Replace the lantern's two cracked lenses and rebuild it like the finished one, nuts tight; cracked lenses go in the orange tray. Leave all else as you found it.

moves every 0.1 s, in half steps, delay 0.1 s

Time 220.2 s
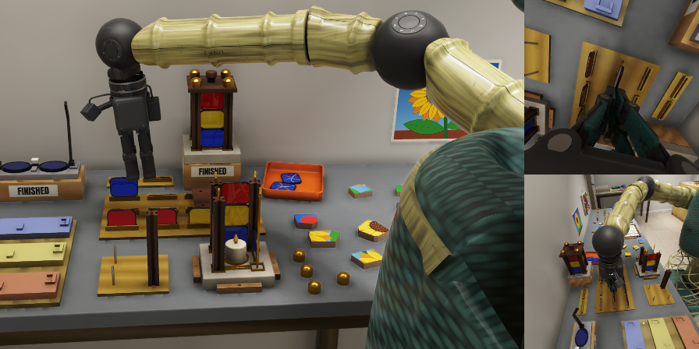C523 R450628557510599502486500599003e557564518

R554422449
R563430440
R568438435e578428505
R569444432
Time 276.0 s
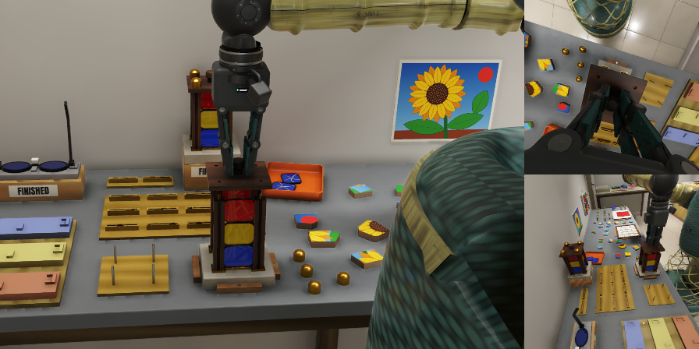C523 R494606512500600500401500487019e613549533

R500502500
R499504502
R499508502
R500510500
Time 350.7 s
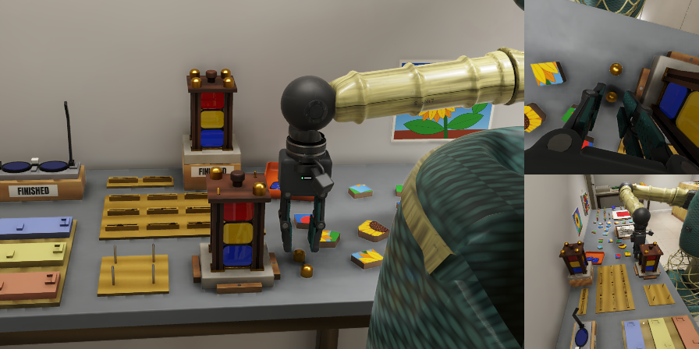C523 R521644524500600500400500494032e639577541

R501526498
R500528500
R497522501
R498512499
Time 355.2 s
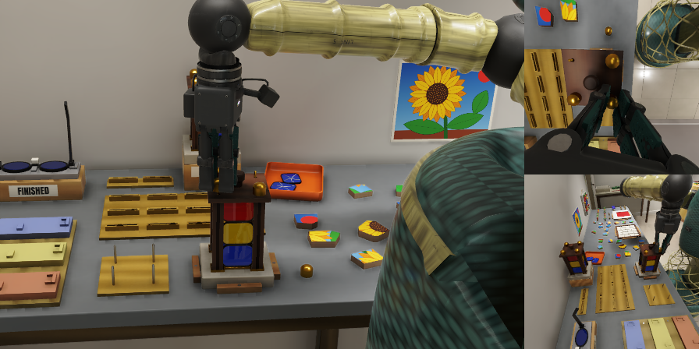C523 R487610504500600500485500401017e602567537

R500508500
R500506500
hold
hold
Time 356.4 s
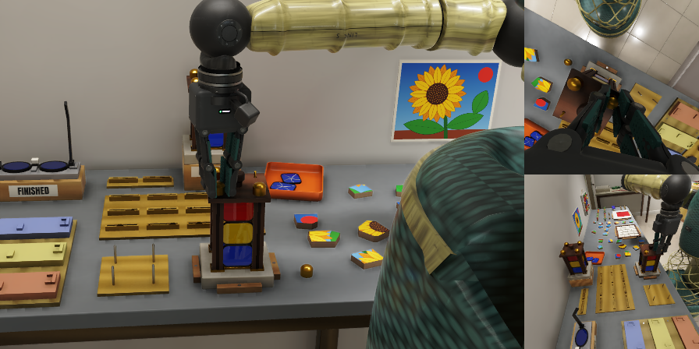C523 R487611504499600500403499477017e603558535

R498504499501606498500
R498504499499606497500
R500504500500606500500
R500504500500608500500
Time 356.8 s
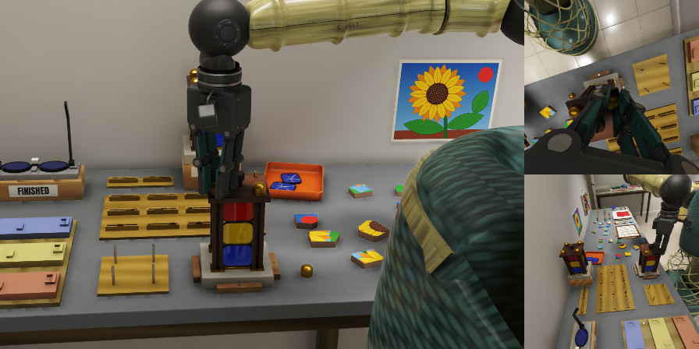C523 R487611504500600500415500553017e604549532

R498504499500608500500
R498504499501608498500
R498504499501610498500
R498504499501610498500
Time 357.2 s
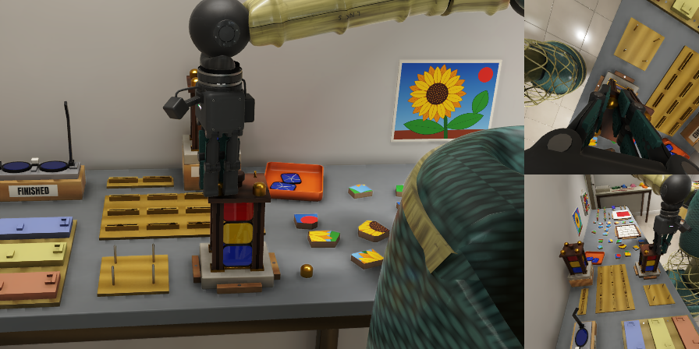C523 R487611504500600500480500598017e604538527

R500504500500608500500
R500504500500610500500
R500502500501610498500
R500502500501610498500
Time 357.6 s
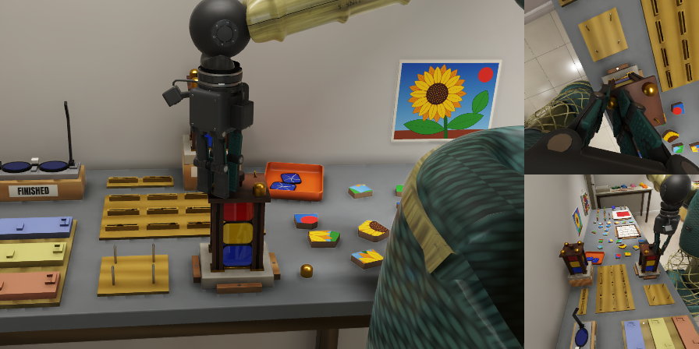C523 R487611504500600500558500581017e603527519

R500502500501608498500
R500502500501608498500
R500502500501610498500
R500502500501608498500
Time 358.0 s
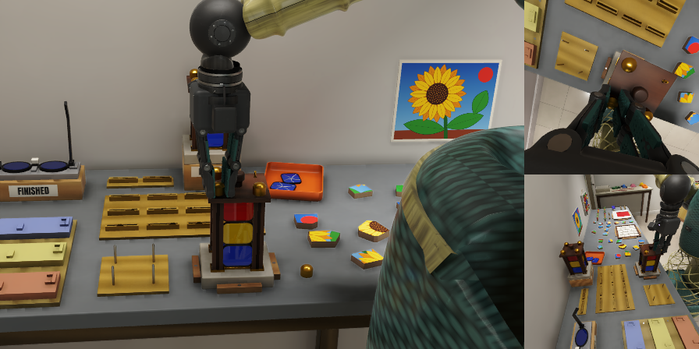C523 R487611504500600499599501513017e600514509

R500502500501608498500
R500502500501608498500
R500502500502610496500
R500502500502610496500
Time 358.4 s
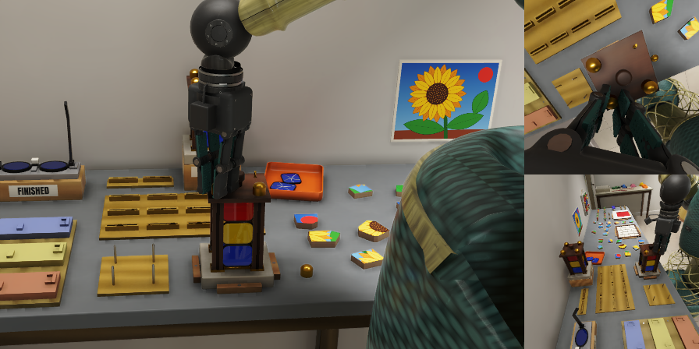C523 R487611504499600499577500436017e595503496

R500502500501584498500
R500502500501540498500
R501502503501510498510
R501502503500500500508
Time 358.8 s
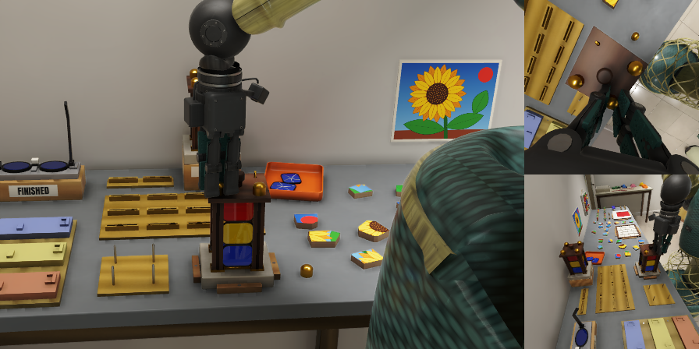C523 R487611504500600500538500407017e590495483

hold
hold
R499498497
hold
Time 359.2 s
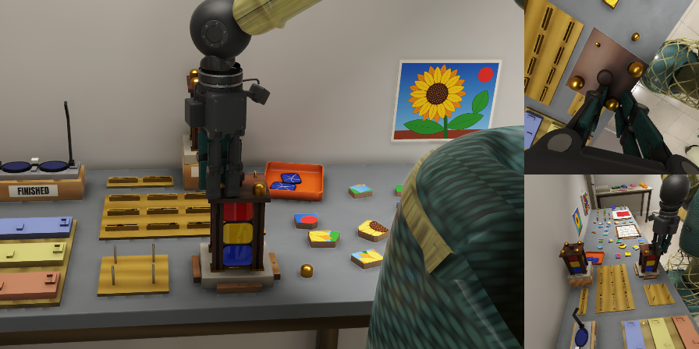C523 R487612504500600499538500408025e590495484

hold
hold
R500480500500484500500e517506515
R499462502500464500500e539522548
R503470504500434500500e543538570
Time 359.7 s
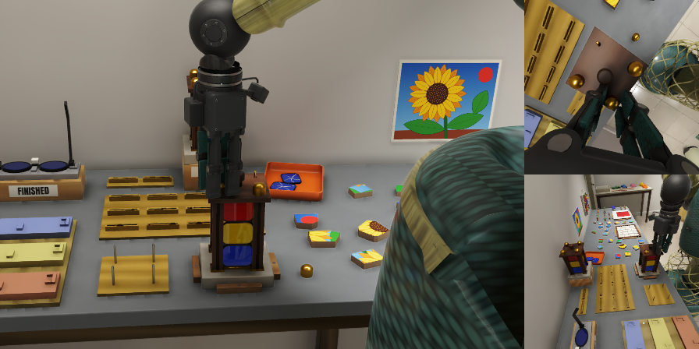C523 R487610504500600500542500409025e591496485

R501490503500410500500e534548575
R498502499500400500500e525554571
R499502497500396500500
R501502498500396500500
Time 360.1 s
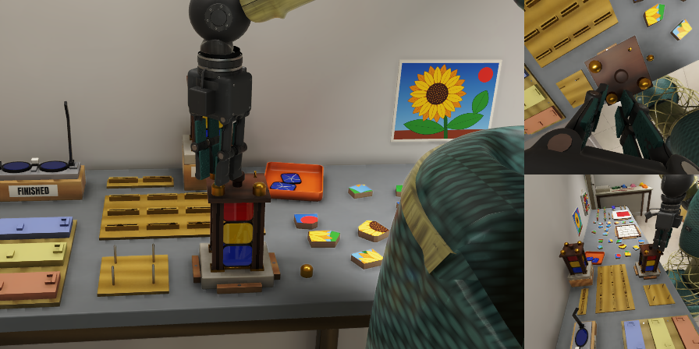C523 R487606504500600500586500450025e599505500

R500500500500398500500
R499500497500398500500
R499500497500398500500
R500502500500402500500e506536529
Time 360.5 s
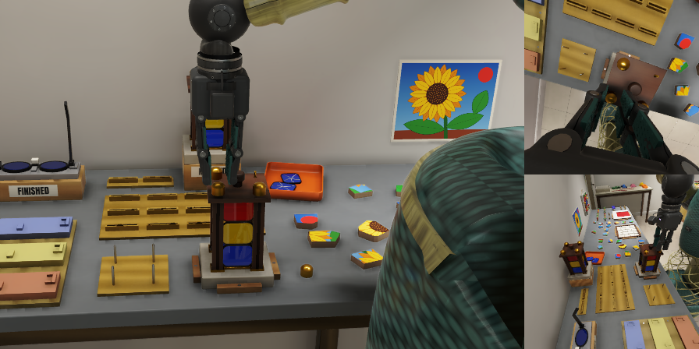C523 R487606504500600500597500525025e603517512

R500502500500408500500
R499500497500406500500
R500500500500402500500
R499500502500398500500
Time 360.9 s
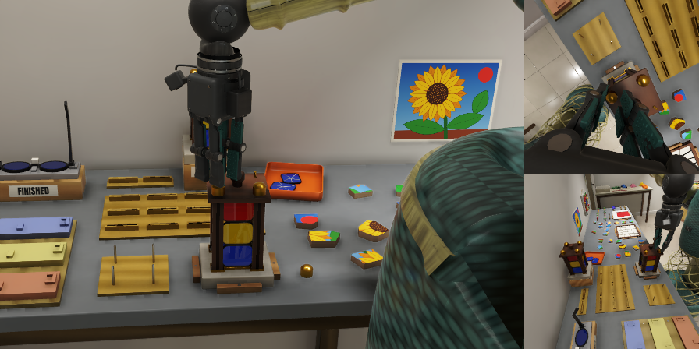C523 R487606504500600501556500583025e604526519

R499500497500398500500
R499500497500396500500
R500502500500396500500
R500502500500396500500
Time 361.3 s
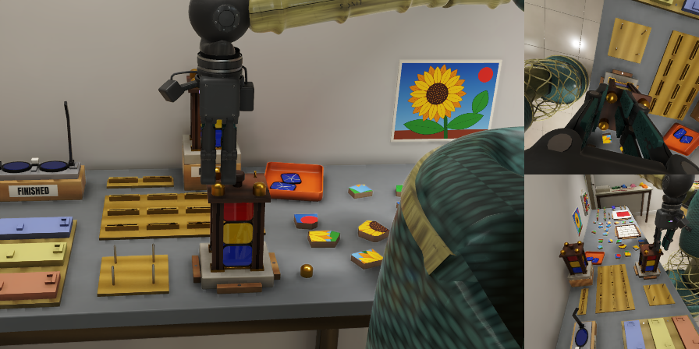C523 R487606504500600501482499598025e605538526

R499500497500398500500
R499498497500398500500
R500500500500398500500
R500502500500398500500
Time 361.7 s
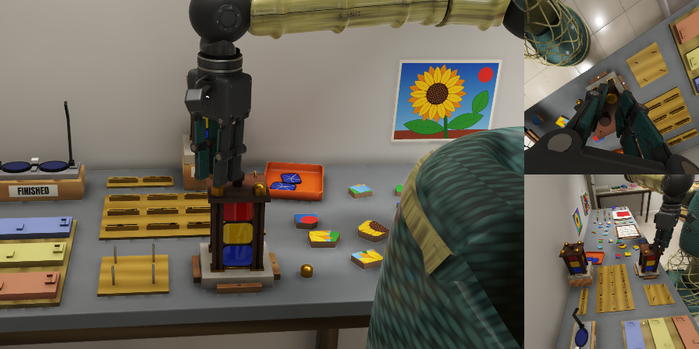C523 R487606504499600500418499557025e604548531

R498500499500398500500
R499500497500396500500
R500500500500396500500
R500500500500398500500
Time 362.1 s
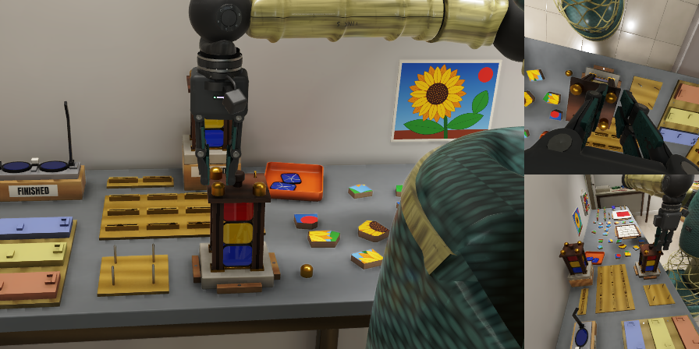C523 R487606504499600500401499483025e603557535

R498500499500398500500e490540511
R499500497502398501500
R499502497502398501500
R500512500500416500500
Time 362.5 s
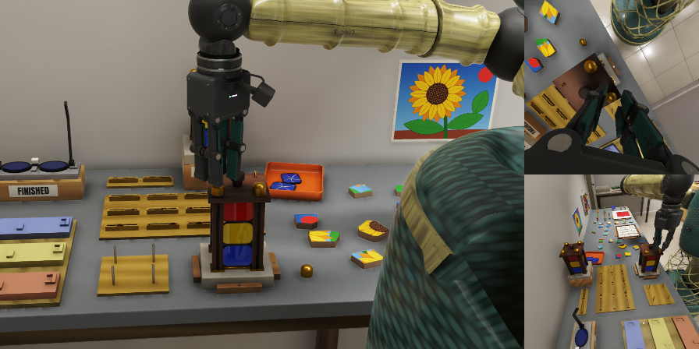C523 R487606504500600500441499419025e602565537

R500526500500442500500
R500526500500470500500
R501518498500490500500
hold
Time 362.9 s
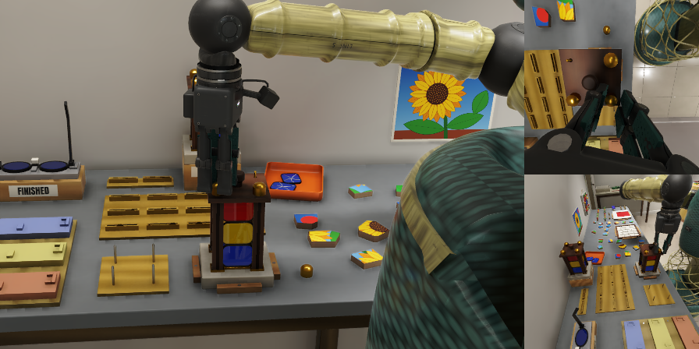C523 R487610504500600499484499401025e601571538

R500502500
R499500502500500500500
hold
hold
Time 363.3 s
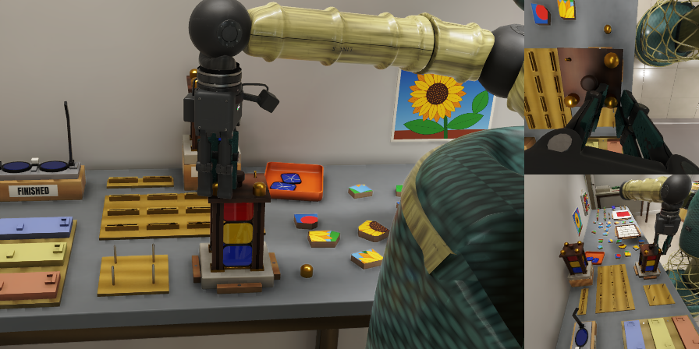C523 R487611504500600500485500401025e601572538

R500500500
R502500501500500500483
hold
R500500500
hold
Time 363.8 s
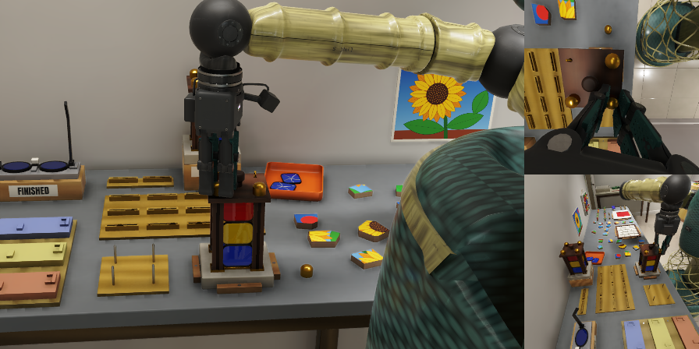C523 R487612504500600500485499401017e601572538

hold
R498500499500532500500e498498499
R498500499501574498500
R498500499501596498500
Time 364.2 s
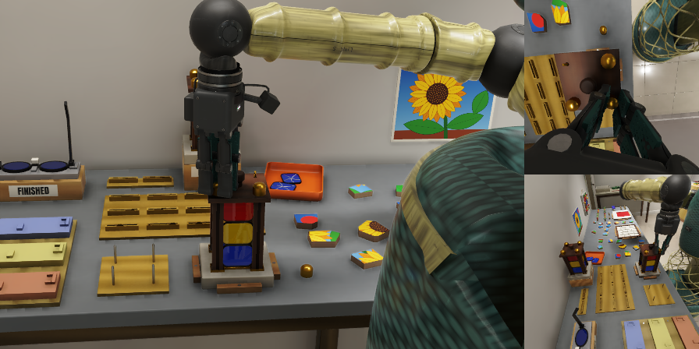C523 R487612504500600500468500405017e601572538

R498500499500602500500
R500500500500604500500e504472493
R498500499500604500500
R498500499500604500500
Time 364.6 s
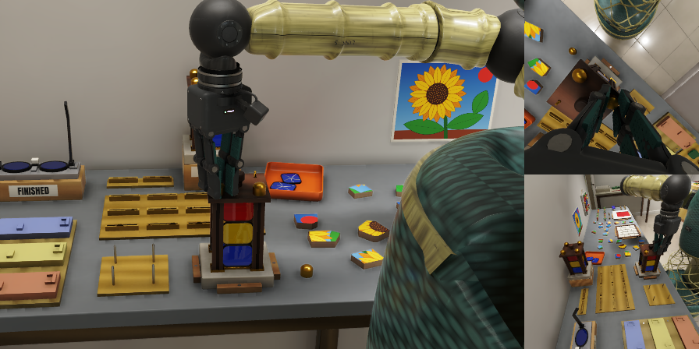C523 R487612504500600500411500454017e602565537

R498500499501604498500
R498500499501604498500
R498500499500604500500
R500500500500604500500e504462487
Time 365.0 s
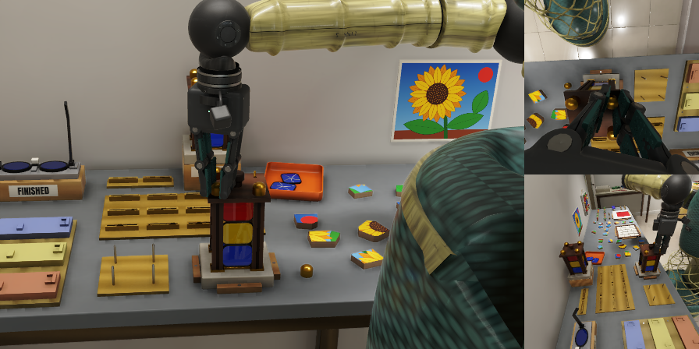C523 R487611504500600500405500530017e603556534

R500500500500604500500
R498500499500606500500
R498500499501606498500
R498500499501608498500
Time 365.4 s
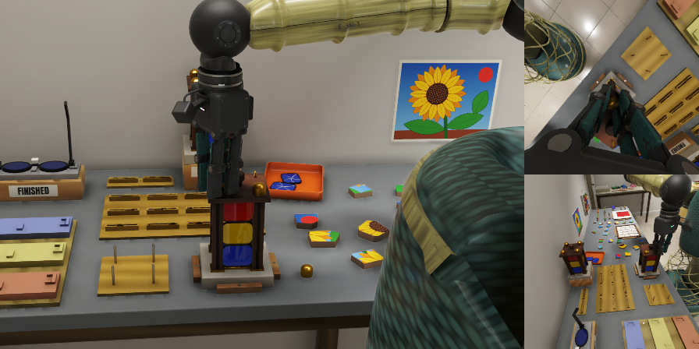C523 R487611504500600500454500589017e604547531

R498500499500608500500e500456478
R500500500500610500500
R500500500500608500500
R498500499501608498500
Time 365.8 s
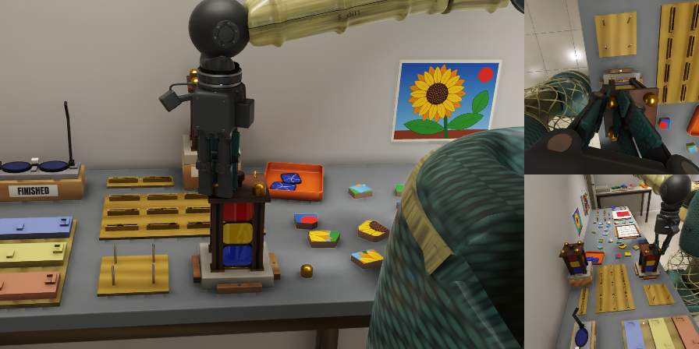C523 R487612504500600500533500594017e604537526

R498500499501608498500
R500500500501610498500
R500500500501610498500
R500500500501610498500
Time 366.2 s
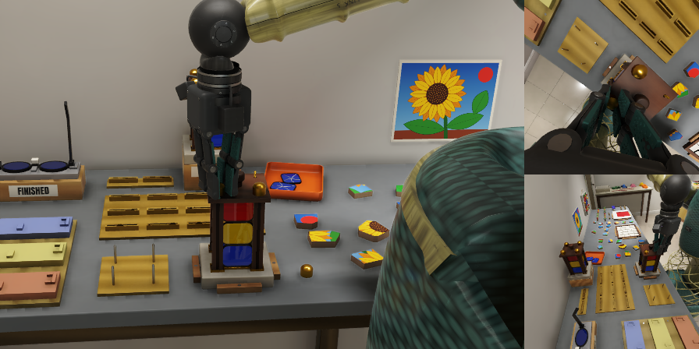C523 R487612504500600499592500540017e603525518

R500500500501608498500
R500500500501608498500
R500500500501608498500
R500500500501608498500
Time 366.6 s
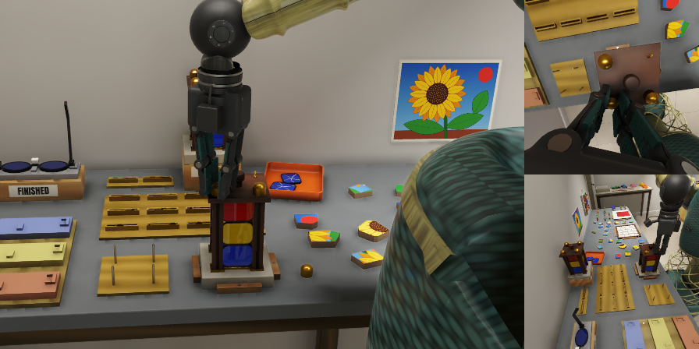C523 R487612504499600499592500460017e600513507

R500500500501610498500
R499500502502598496500
R499500502502558496500
R499500502501520498510
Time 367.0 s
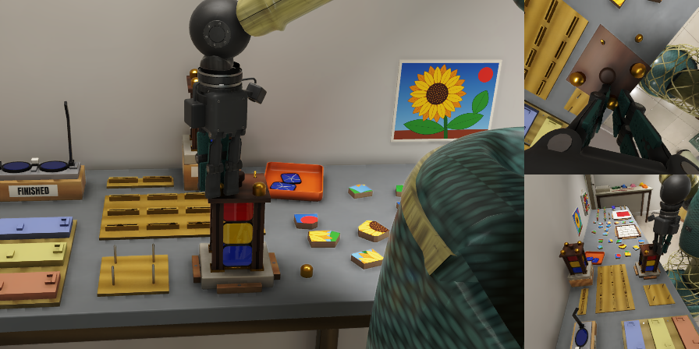C523 R487612504500600499541499409017e594501493

R499500502500502500508
hold
hold
hold
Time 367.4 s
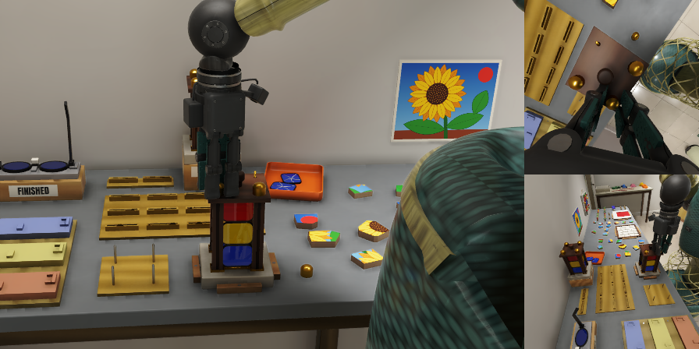C523 R487612504500600499538499407025e593500491

hold
R502478501500484500500
R504462502500464500500
R504470502500434500500
R501492498500410500500
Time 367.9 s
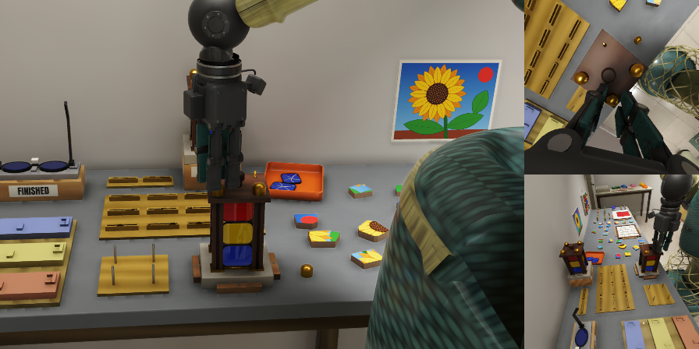C523 R487607504500600500549500413025e596501493

R498502499500398500500
R500502500500396500500
R501500498499396502500
R499500497499398502500
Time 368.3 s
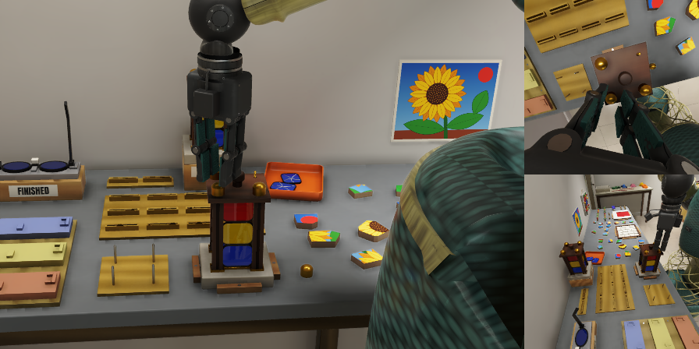C523 R487606504500600500595500468025e601511506

R498500499500398500500
R498500499500396500500
R500502500500396500500
R500502500500398500500
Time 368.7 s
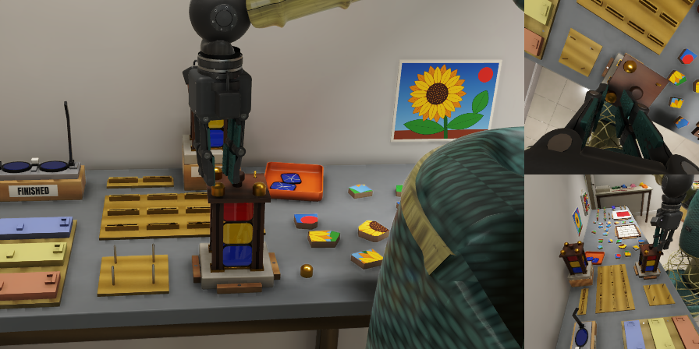C523 R487606504500600500590500544025e604523517

R499500497500398500500
R499500497500396500500
R501500498500398500500
R500500500500398500500
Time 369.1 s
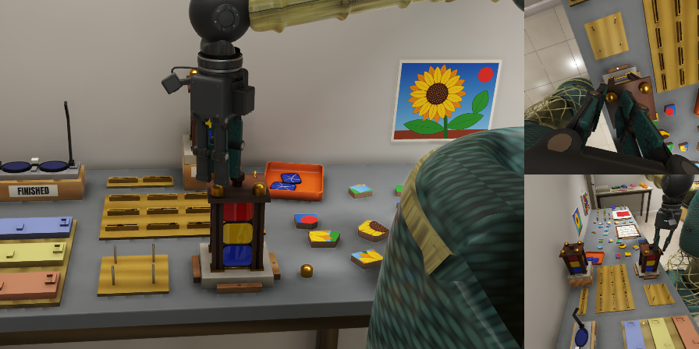C523 R487606504500600500533500594025e605535525

R498500499500398500500
R498502499500396500500
R500500500500396500500
R501500498500396500500e497548521
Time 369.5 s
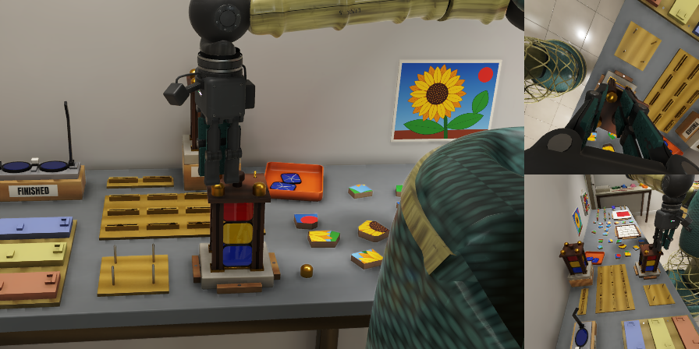C523 R487606504500600500458500591025e605545530

R499500497500398500500
R498500499500398500500
R500500500500398500500
R500502500500398500500
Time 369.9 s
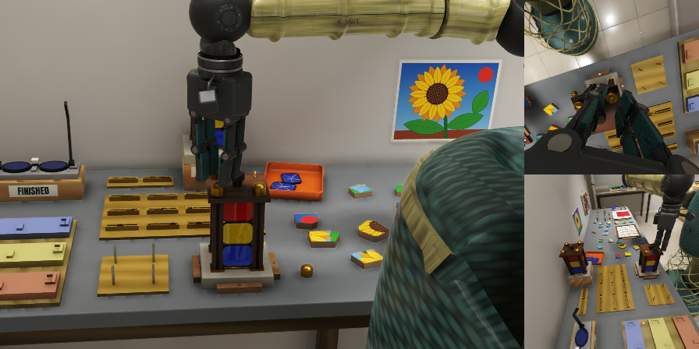C523 R487606504500600500406500535025e604555534

R500500500500396500500e491546513
R498500499500396500500
R499500497500398500500
R499500497502396501500
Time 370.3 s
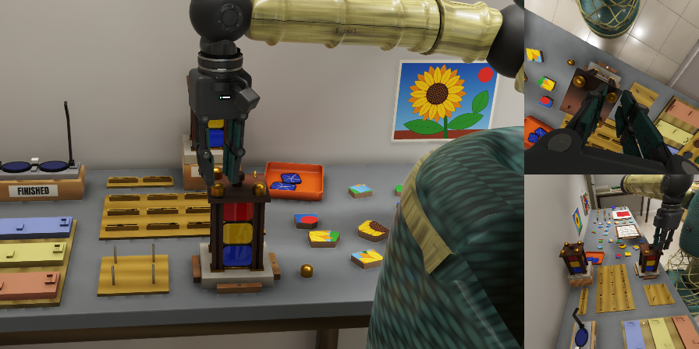C523 R487606504500600500409500460025e602564537

R499500497500396500500
R500502500500402500500
R500516500500424500500e496534507
R500528500500452500500e496536507
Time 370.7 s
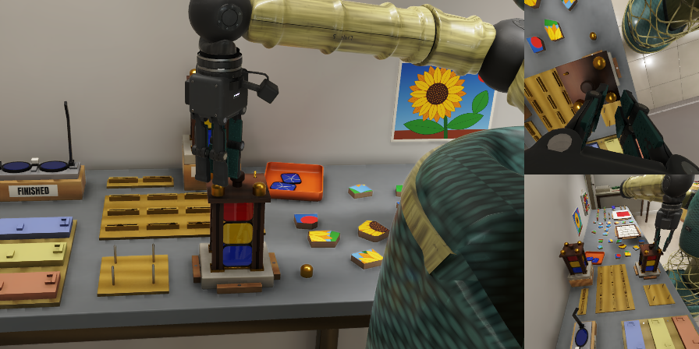C523 R487606504500600500462500407025e601570538

R500526500500476500500
R500516500
hold
hold
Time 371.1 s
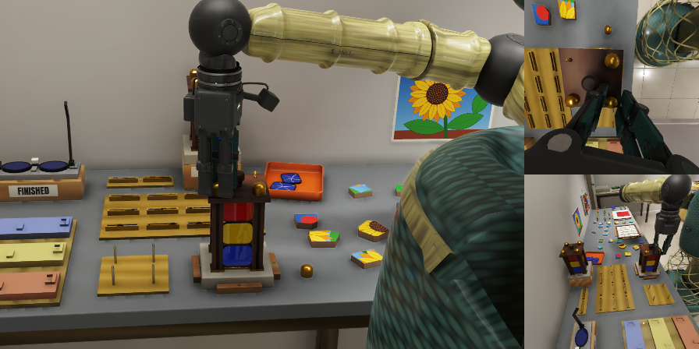C523 R487611504500600500485500401025e600576539

hold
R499500502
R499502502500500500483
R499502502
hold
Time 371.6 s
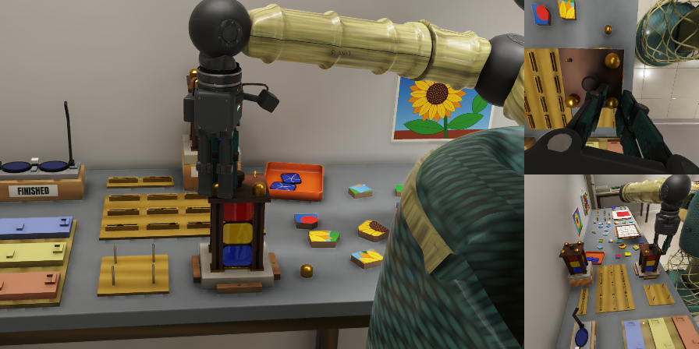C523 R487612504500600500484500401024e600576539

hold
R500500500500508500500
R500500500500544500500
R500500500500582500500
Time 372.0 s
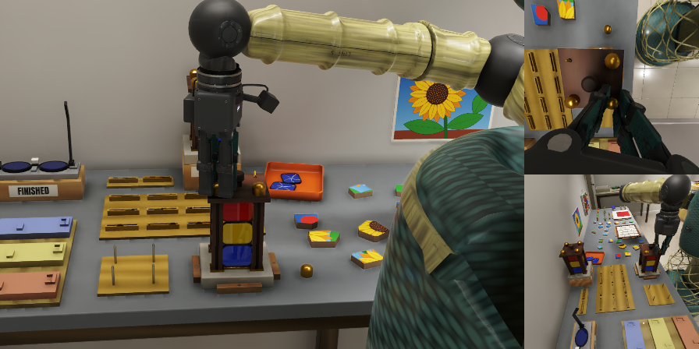C523 R487612505500600500482500402017e600576539

R500500500500600500500e503474495
R500500500501602498500
R500500500501602498500
R500500500501604498500
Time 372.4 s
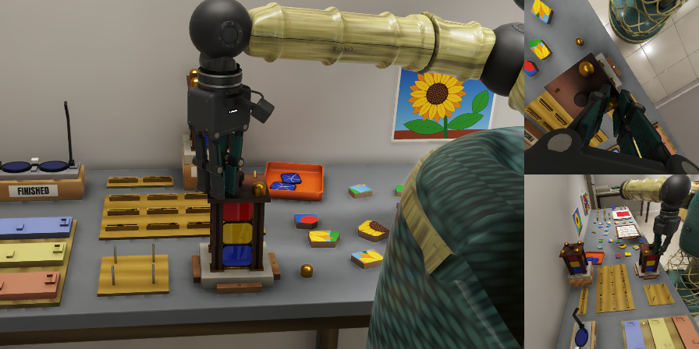C523 R487612504500600500424500435017e602570538

R500500500500604500500e502470492
R500500500500604500500
R500500500501604498500
R498500499501604498500
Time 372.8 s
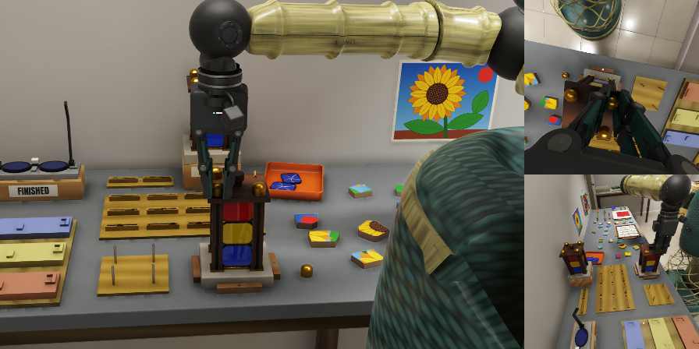C523 R487612504499600500400499507017e603563536

R498500499500604500500
R500500500500604500500e504464488
R500500500500602500500
R500500500500604500500
